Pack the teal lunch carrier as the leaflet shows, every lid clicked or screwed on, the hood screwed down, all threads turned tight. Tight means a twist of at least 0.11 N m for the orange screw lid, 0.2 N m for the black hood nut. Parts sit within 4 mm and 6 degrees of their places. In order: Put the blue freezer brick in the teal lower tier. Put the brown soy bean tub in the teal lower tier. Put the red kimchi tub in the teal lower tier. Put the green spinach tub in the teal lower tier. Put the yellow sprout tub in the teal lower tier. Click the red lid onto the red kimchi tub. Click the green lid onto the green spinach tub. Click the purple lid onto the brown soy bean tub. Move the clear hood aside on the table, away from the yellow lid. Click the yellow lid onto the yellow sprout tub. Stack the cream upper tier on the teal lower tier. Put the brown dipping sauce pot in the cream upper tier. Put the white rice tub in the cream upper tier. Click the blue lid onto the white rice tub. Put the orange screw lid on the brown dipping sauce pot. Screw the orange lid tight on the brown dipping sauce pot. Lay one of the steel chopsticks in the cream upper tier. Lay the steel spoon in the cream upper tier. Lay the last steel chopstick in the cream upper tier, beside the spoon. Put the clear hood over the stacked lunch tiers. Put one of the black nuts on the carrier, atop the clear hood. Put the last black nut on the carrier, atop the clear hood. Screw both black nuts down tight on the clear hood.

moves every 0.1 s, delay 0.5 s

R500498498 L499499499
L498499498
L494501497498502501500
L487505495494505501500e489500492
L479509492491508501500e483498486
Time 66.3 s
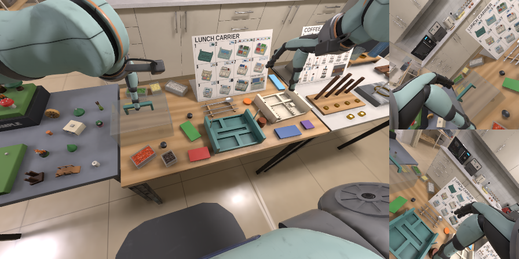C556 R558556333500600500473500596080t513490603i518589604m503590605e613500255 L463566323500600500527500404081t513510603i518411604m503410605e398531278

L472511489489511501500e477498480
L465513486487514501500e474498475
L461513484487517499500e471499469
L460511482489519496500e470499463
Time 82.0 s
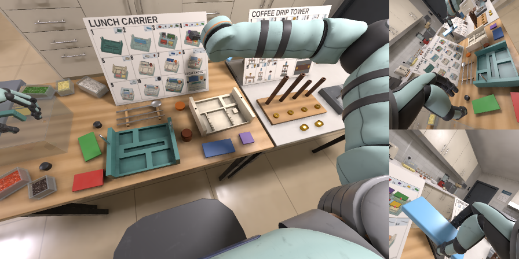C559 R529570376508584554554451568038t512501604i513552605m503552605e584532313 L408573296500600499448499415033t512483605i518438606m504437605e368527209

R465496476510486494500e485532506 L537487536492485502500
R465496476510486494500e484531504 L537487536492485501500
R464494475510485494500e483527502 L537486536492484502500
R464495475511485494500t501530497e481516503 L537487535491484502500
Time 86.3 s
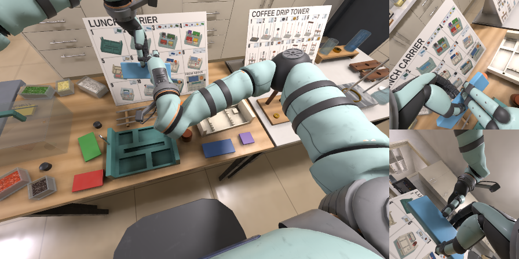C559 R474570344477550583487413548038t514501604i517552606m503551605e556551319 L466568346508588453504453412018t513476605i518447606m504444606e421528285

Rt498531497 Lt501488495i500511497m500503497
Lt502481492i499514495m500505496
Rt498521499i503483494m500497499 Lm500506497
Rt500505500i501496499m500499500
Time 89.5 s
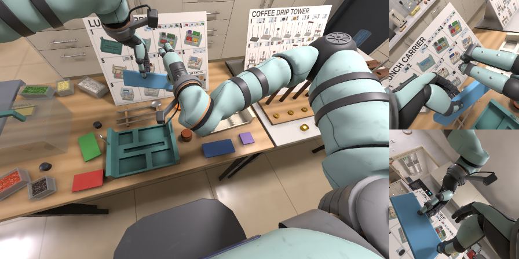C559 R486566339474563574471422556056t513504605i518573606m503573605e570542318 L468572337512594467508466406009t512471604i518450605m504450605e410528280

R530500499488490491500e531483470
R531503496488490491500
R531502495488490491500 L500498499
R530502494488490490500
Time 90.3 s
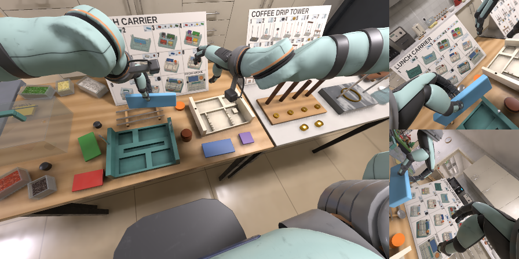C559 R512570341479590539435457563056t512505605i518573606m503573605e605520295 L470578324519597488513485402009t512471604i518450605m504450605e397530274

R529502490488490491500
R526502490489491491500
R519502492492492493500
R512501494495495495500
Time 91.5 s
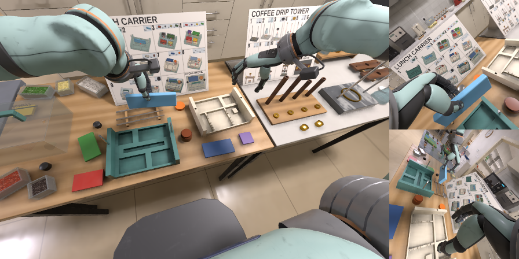C559 R542573332500600500411500545055t512505605i518573606m503573605e618519276 L471578324519597488513485402009t512471604i518450605m504450605e397530274

hold
Lt505482493
B497506500
B491518500
R497497496 L497498496501500499500 B486530500
B483536500
L495497496 B484534499
B489523499
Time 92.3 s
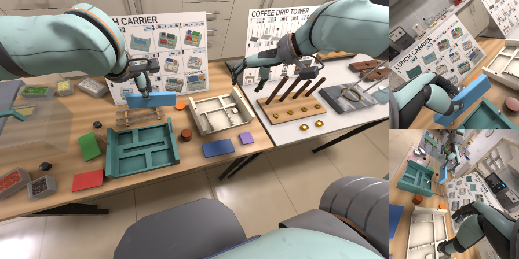C559 R542573332500600500411500545055t512505605i518573606m503573605e618519276 L470578324518597488513485402009t513471604i518450605m504450605e397530274

hold
hold
hold
hold
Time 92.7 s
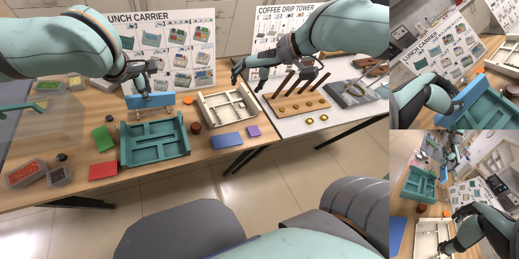C559 R541573332500600500411500545055t512505605i518573606m503573605e620519278 L470578323519597488513486402009t514471604i518450605m504451604e398530275

hold
Lt502482493
hold
hold
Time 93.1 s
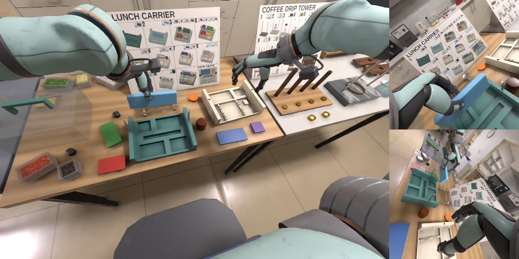C559 R542574333500600500411500546055t512505605i518573606m503573605e618519276 L471578324519597488513485402009t514471604i518450605m504451604e397530274

hold
hold
L500504495501500500500
L500512493502500499500
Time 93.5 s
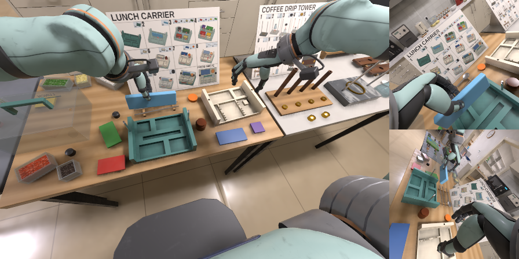C559 R542573332500600500411500545055t512505605i518573606m503573605e619519276 L471578324519597488513486402009t514471604i518450605m504451605e397530274

L501520491504499499500
L503527489505499499500
L504534486505499499500
L504537484506498498500
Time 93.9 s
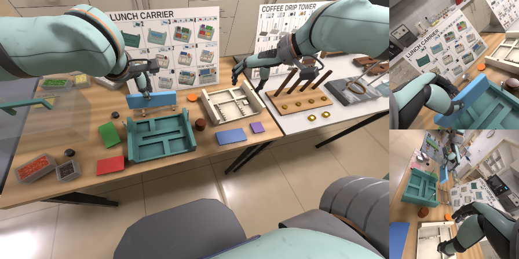C559 R542573332500600500411500545055t512505605i518573606m503573605e618519276 L471578324519597488513486402009t514471604i518450605m504451605e397530273

L504535485506498498500
L503530487505499499500
L502523491
L500516495501500499500
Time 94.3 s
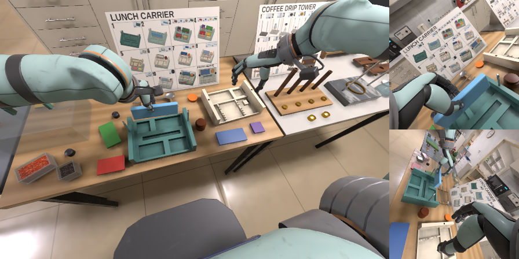C559 R542573332500600500411500545055t512505605i518573606m503573605e618519276 L472589320520598494514491401009t514471604i518450605m504451605e396536274

L500508498501500500500
hold
hold
hold
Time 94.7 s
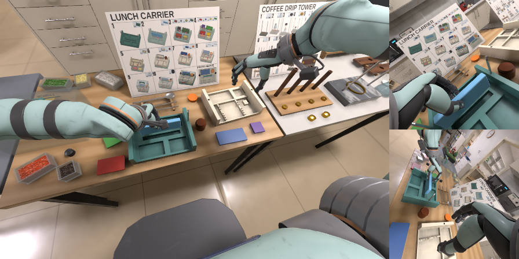C559 R542573332500600500411500545055t512505605i518573606m503573605e618519276 L474604315522597502516499401009t514471604i518450605m504451605e395548274

hold
L499500499
L498502499502500500500
L498503498503500501500
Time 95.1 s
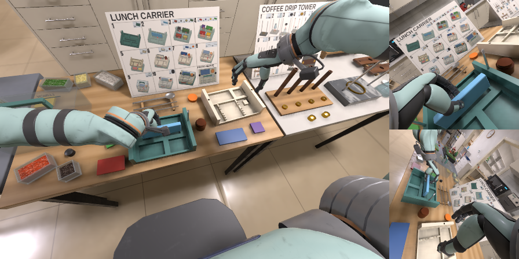C559 R542573332500600500411500545055t512505605i518573606m503573605e618519276 L474608314522597503516499401009t514471604i518450605m504451605e396552273

L498503498502501501500
L498504498502501501500
L499504499
L500504499
L499504499
L499504499
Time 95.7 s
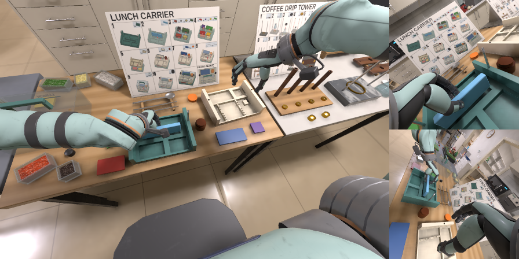C559 R542573332500600500411500545055t512505605i518573606m503573605e618519276 L473609314522598505516502401009t514471604i518450605m504451605e395554273

L499504498
L499504498
L500503499
L500503499
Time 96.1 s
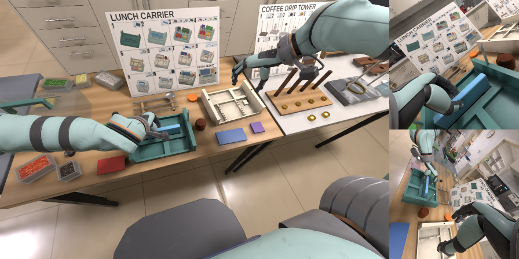C559 R542573332500600500411500545055t512505605i518573606m503573605e618519276 L473612314521598507515503401009t514471604i518450605m504451605e395556273

L500503499
hold
hold
Lt501481493m500505498
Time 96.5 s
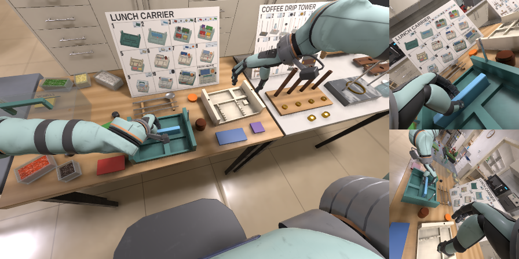C559 R542573332500600500411500545055t512505605i518573606m503573605e618519276 L473614314521598507515503401009t514471604i518450605m504451605e395558272

hold
L499499499
hold
hold
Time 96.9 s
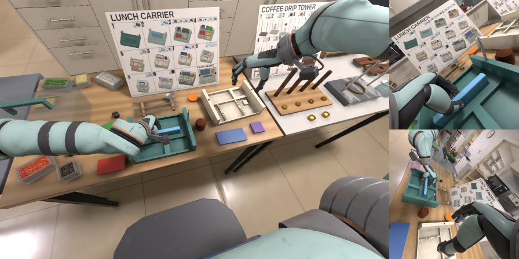C559 R542573333500600500411500545055t512505605i518573606m503573605e618519276 L473615315521598507515504401009t514471604i518450605m504451604e396559272

hold
L499499499
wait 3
Lt501487495i499508497m500504498
L499500499t500496499i500502499m500501499
L499501499t500501500i500499500m500499500
Lt500501500i500499500m500499500
Lt500502500i500498500m500498500
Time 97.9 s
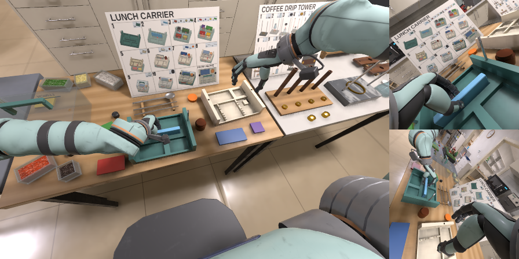C559 R542573333500600500411500545055t512505605i518573606m503573605e618519276 L473615314521598507515504401009t513472604i518450605m504451605e395559272

Lt500502500i500498500m500497500
Lt500505500i500495500m500495500
Lm500495501
hold
Li499499500
hold
